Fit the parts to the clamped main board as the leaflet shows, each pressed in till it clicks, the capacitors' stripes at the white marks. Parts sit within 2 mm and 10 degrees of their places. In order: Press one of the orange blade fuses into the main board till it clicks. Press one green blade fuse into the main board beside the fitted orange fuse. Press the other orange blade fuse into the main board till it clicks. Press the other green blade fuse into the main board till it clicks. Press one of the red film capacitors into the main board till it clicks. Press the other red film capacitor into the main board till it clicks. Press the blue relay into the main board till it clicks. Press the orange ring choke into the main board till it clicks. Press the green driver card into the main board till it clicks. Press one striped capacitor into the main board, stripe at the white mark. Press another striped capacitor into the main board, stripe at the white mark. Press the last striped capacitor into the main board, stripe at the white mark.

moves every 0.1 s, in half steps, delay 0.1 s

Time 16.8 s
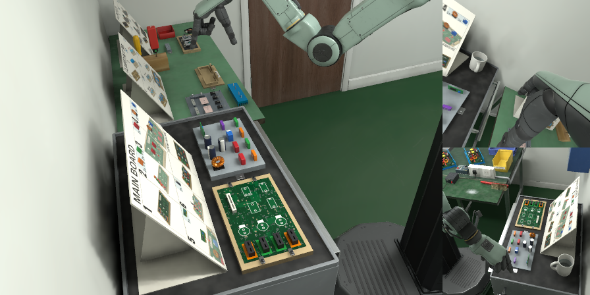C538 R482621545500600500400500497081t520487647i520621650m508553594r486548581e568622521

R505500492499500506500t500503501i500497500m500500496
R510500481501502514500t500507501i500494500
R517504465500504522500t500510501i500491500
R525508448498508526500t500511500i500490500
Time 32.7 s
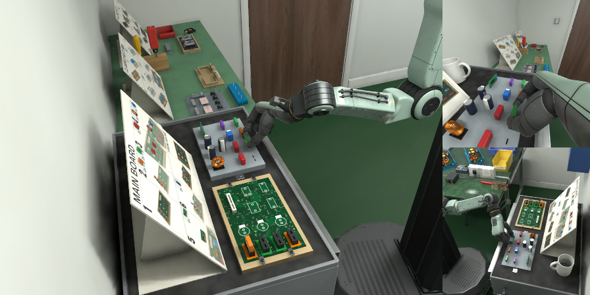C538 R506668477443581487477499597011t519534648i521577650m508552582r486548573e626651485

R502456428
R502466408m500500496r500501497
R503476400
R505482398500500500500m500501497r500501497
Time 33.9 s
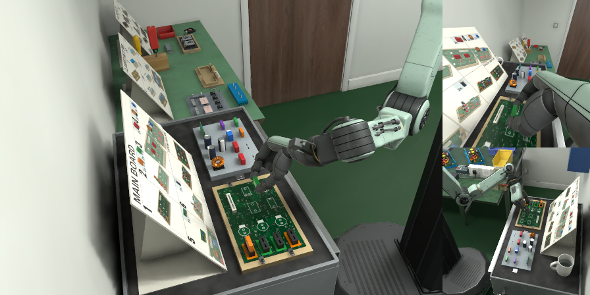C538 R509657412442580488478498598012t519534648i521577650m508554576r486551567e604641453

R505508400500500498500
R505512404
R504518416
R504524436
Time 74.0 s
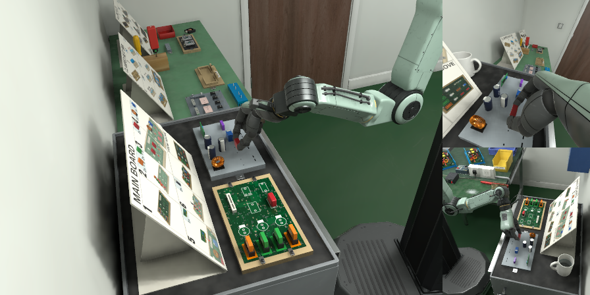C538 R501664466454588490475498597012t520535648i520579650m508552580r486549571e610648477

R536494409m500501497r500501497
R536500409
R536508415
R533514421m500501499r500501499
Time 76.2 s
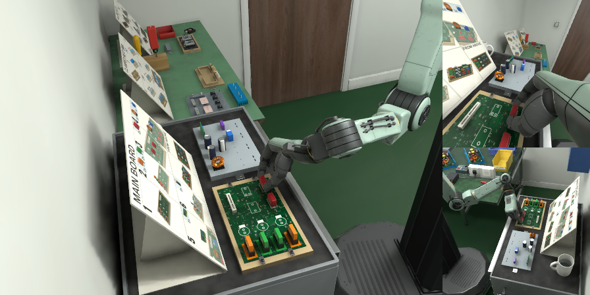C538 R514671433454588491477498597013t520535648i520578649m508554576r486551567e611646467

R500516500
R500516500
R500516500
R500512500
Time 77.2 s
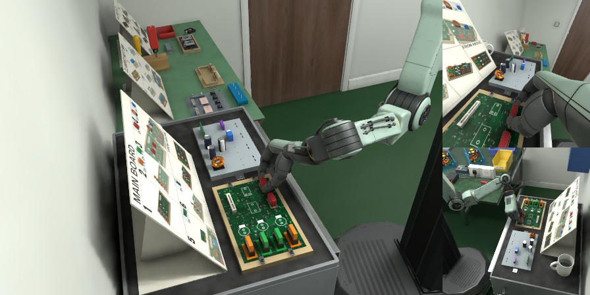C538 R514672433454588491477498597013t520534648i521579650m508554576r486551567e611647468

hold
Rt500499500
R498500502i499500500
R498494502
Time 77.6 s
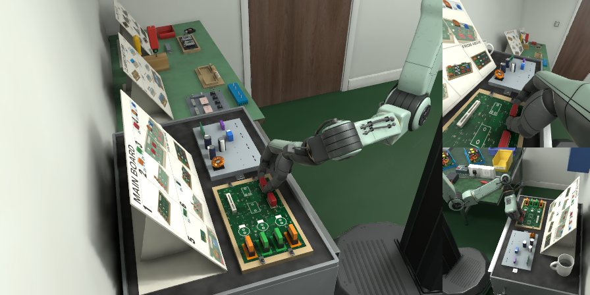C538 R514672433454588491477498597016t520532648i520581650m508554576r486551567e611647468

R500482502
R497468506i500500499
R487458529503500492500i500499500
R475456556503500484500m500500501r500499501
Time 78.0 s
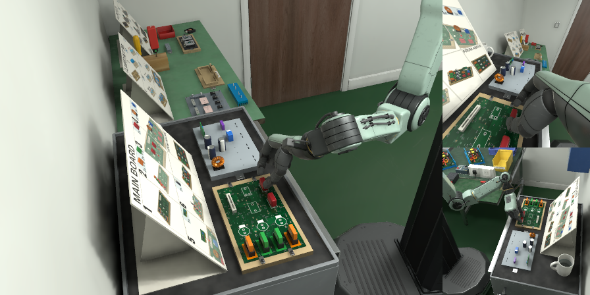C538 R513666436456589491477498597016t520532648i520580649m508554576r486551567e609646467

R463464577504500478500t500499500i500501500m500499506r500498506
R458476589506500474500t500498500i500502500m500500507r500497508
R458484593508500473500m500497506r500498508
R457490595508500473500m500498505r500499506
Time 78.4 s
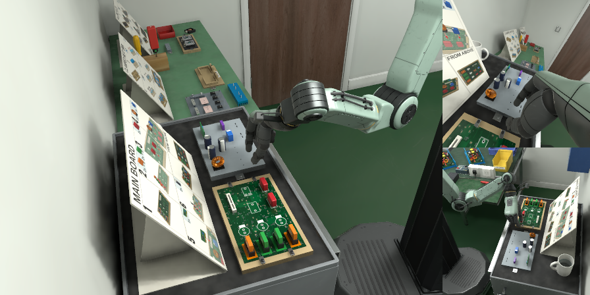C538 R505661455474596495476499597018t520531648i520582650m508553583r486548575e599644468

R457494595508500473500m500500506r500500504
R457498595508500475500
R458506591508500477500m500500503
R460510585508500477500m500500502
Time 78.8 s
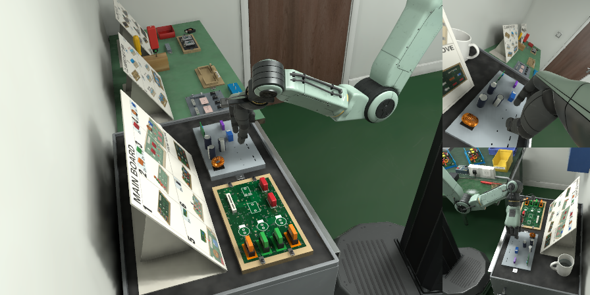C538 R497661476494600500475499597018t520530648i520582650m508552588r486548579e586639472

R468516569506500480500
R475520552505500486500
R487520529505500492500
R495516510502500498500
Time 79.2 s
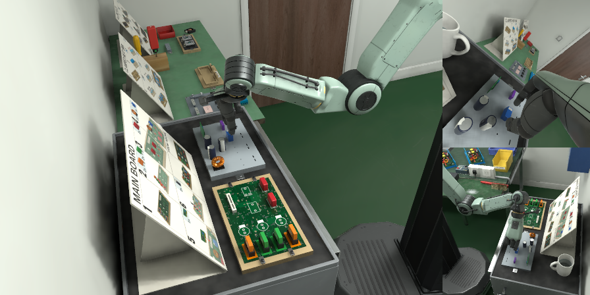C538 R492665489507600503475499597018t520530648i520582650m508552589r486548579e579636476

R500508502
R500504500
hold
hold
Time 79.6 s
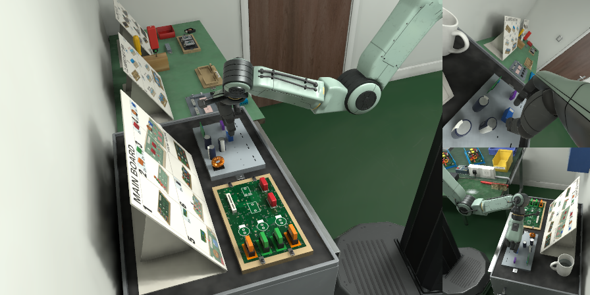C538 R492666489506600503475498597018t520530648i520582650m508552589r486548579e580636476

hold
hold
R502512500
R502524500
R500526500
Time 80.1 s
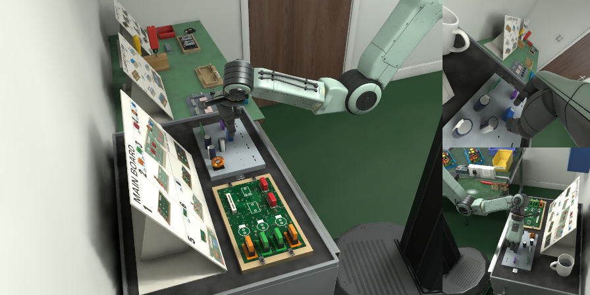C538 R492669489506600504475498597018t520530648i520582650m508552589r486548579e580636476

R500520500
hold
R500502500
hold
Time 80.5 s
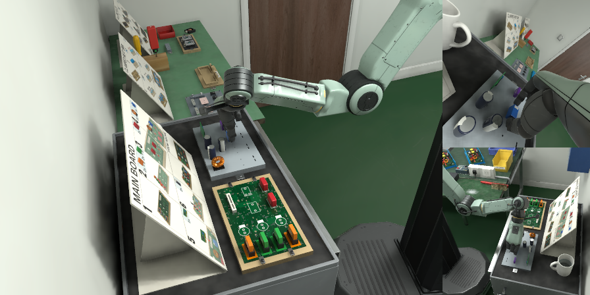C538 R492671489506600504475498597018t520530648i520582650m508552589r486548579e581637476

Rt499503501i500497501
hold
Rt499504500i500495500
Rt500505500i500493500
Rt500501500i500498500
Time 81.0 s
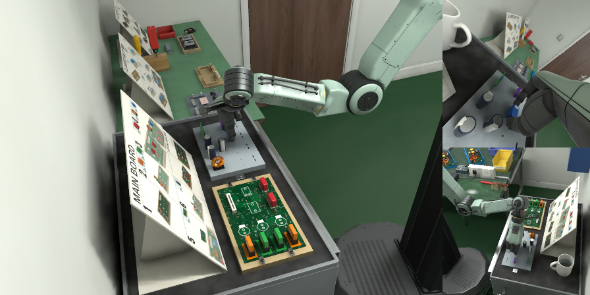C538 R492671489506600503475498597013t519533649i520579651m508552589r486548579e581637476

Rt501508498i501491498m500500499r500500499
Rt502516496i503484495m500500496r500500497
R500498500t502521494i503479493r500500496
R500484498i503480493m500500496
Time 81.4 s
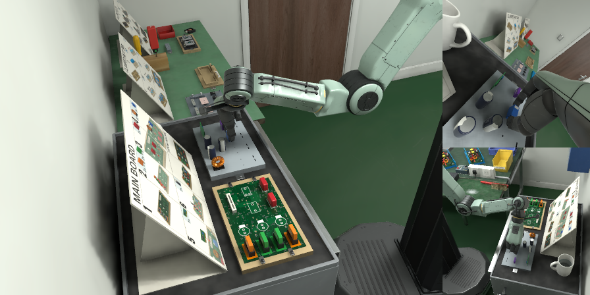C538 R492671489506600504475498597011t519534649i521577650m508552587r486548577e581637476

R500468496500496500500t502522493i503479493m500500496r500500497
R503458490500484500500m500500496r500500497
R504454482500470500500m500500496r500501497
R504462476500464500500m500500496r500501497
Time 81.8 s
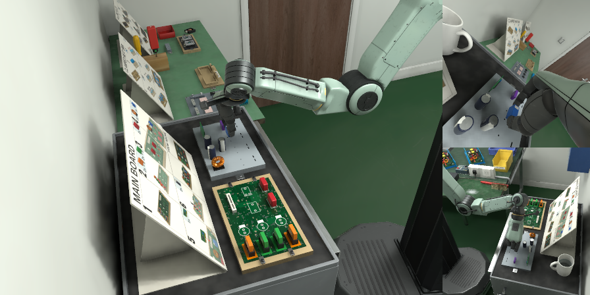C538 R492664487506600504466498594011t519535649i521576650m509553582r486548573e582637476

R504472474500464500500
R506478476500464500500m500500497r500501497
R504482476500464500500
R504486476500464500500t503521494m500501498r500501498
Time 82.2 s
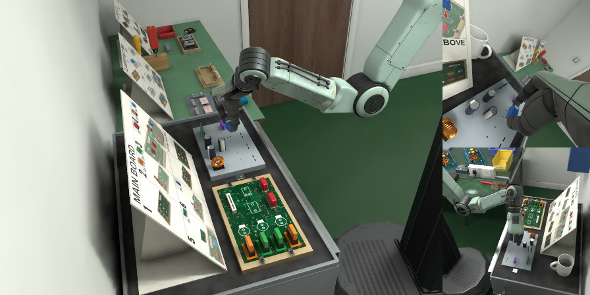C538 R493658482504600506441498581011t519535649i521576650m509553578r486550570e587640476

R504488476500464500500
R504490476498464500500m500501498r500502499
R504490476498464500500
R506492476500462500500
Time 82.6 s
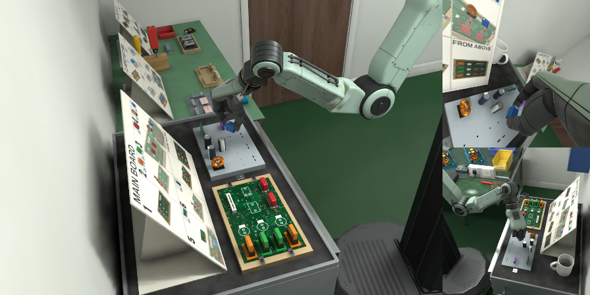C538 R494655476503600507421498561011t519534649i521576650m509554576r486551568e591642477

R506492476500462500500
R504492476498464500500
R504494476498464500500
R504496476500464500500
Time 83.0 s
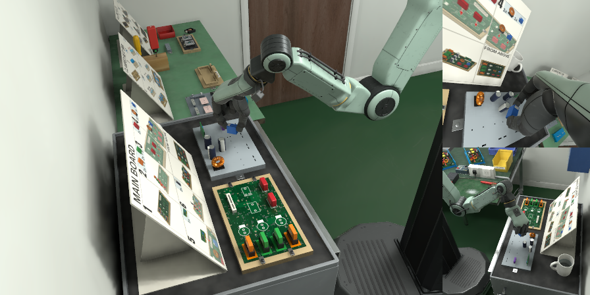C538 R495653471501600507407498536012t519534649i521576650m509554575r486552568e594643478

R504496476500464500500
R504496476498464500500
R506496476498464500500
R506498476498464500500
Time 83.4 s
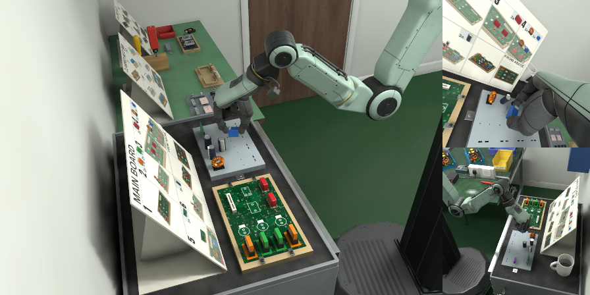C538 R496652465499600508400498508012t519534649i521576650m509554575r486552568e596644479

R504498476500464500500
R504498476500462500500
R504498476498462500500
R504500478498464500500
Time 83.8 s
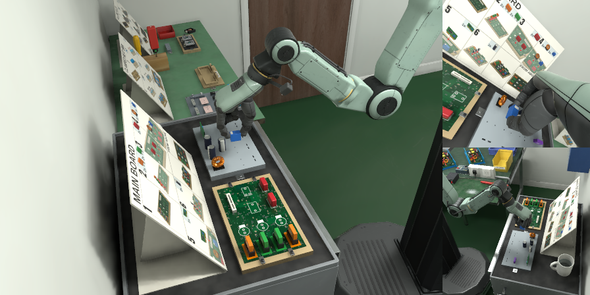C538 R497652460497600507402499479012t519534649i521576650m509554575r486552568e596644481

R504500478498464500500
R504500476498464500500
R504500476500464500500
R504502476500464500500
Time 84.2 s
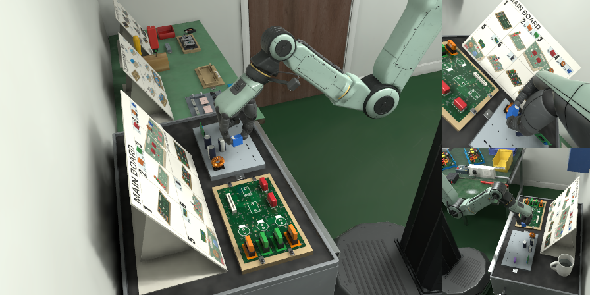C538 R497652455495600506412498453012t519534649i521576650m509554575r486552568e594643481

R504504476498464498500
R504504478498464498500
R504502478500464500500
R504504476500464500500
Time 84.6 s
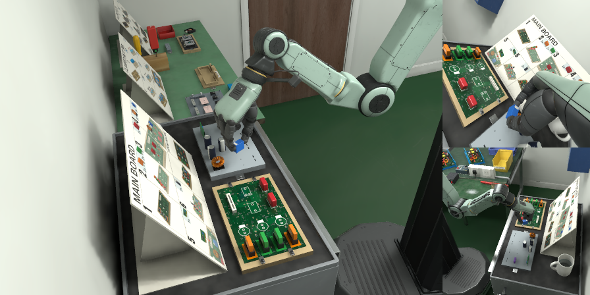C538 R498653449494600504429499430012t519534649i521576650m509554575r486552568e591642482

R504506476498464500500
R506506476498464500500
R506506476500462500500
R504508478500462500500
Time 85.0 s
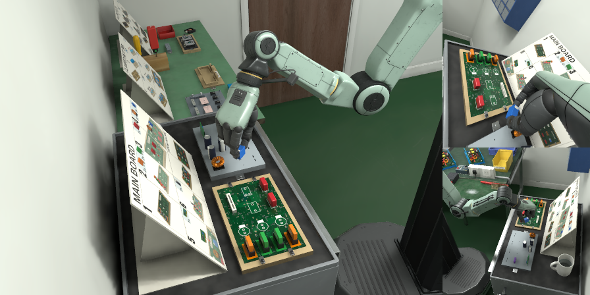C538 R499654444493600503451499413012t519534649i521576650m509554575r486552568e587640481

R502508478500464498500
R504510476498464498500
R504512476498464500500
R504514476500464500500
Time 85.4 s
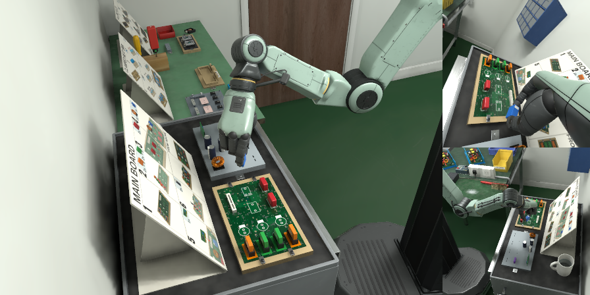C538 R500656438493600500478499402012t519534649i521576650m509554575r486552568e581637480

R504516476500464500500
R504520476500464500500
R504524478500464500500
R504534478500468500500
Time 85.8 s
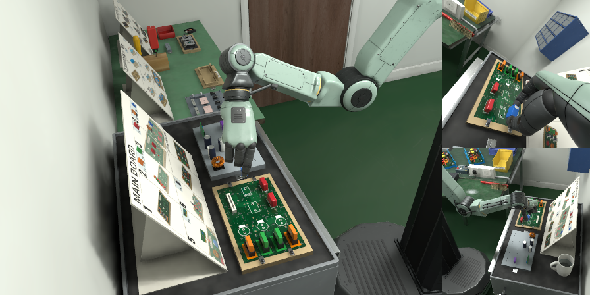C538 R501660433493600499507499400012t519534649i521576650m509554575r486552568e576634478

R504542482500472500500
R503534490500484500500
R500522496500494500500
R500512500
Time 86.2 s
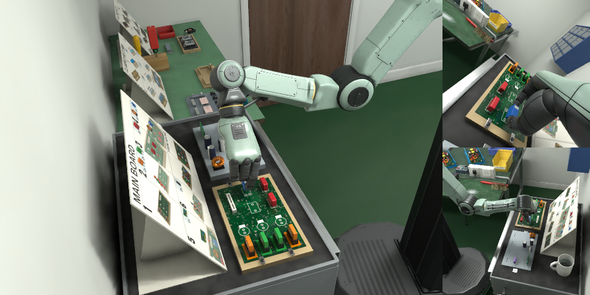C538 R502668430493600498524499403012t519534649i521576650m509554575r486552568e575633476

hold
hold
R500500500
hold
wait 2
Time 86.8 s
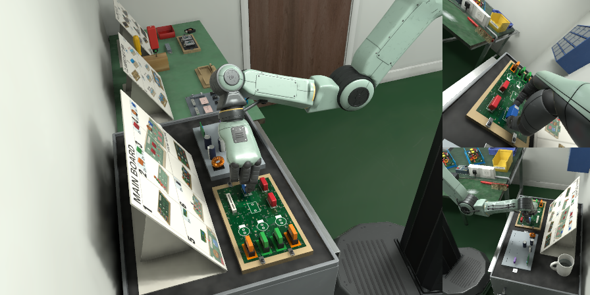C538 R502669430493600497524499403012t519534649i521576650m509554575r486552568e575633476

R500502502498500500500
hold
R502504500
R502508500
R500510500
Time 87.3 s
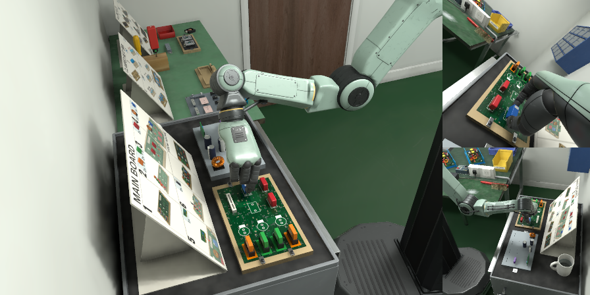C538 R502670430493600496524498403012t519535649i521576650m509554575r486552568e575633477

R500512500
R500514500
R500516500
R500518500
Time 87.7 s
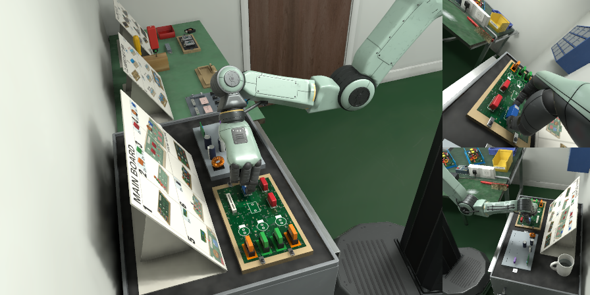C538 R502671430493600496524498403011t519535649i521576650m509554575r486552568e575633477

hold
R500514500
hold
hold
R500508500
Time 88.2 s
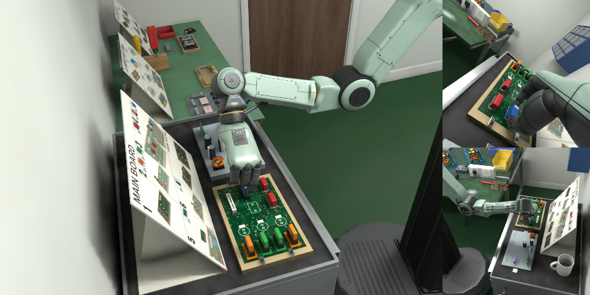C538 R502672430493600496524498403011t519535649i521576650m509554575r486552568e575633477

R500504500t502516496i503485496
R500502500t501506499i501495499
Rt500499500i500501500
hold
Rt500499500
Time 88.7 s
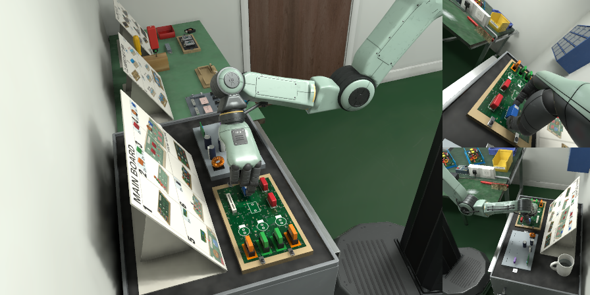C538 R502671430493600497524498403014t519533649i521578650m509554575r486552568e575633477

Ri500500499
Rt500497500i499502500
Ri499503500
hold
Rm500499505r500498504
